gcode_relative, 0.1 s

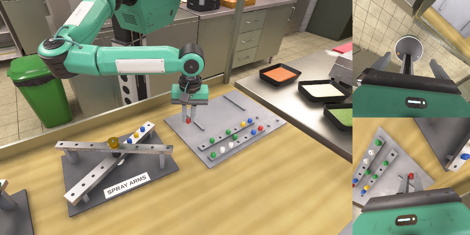R 562 -431 92, 1 0 -100, -85 -53 -1, 14. L 370 26 353, 1 0 -100, 0 -100 0, 110. Base. Camera 823 -899 549, -42 64 -65, 83 56 1

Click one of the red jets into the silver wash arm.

T1 G91 G1 X-20.4 Y-12.2 Z1.7 A0.0 B0.0 C0.0 S0.0
